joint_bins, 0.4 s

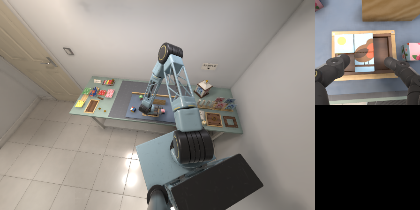R joints 16 75 27 122 44 -58 70, 610 11 103, 42 -30 -86, -56 -83 2, 65, tips 0 -46 176, 30 115 165, 0 43 178, -30 113 166. Torso joints 835. Base. Head -22 57. Camera 5 177 1152, 50 -20 -84, -37 -93 0

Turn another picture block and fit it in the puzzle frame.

123 126 137 119 180 108 138 144 128 124 128 128 133 124 128 133 128 128 132 124 128 128 128 128 128 128
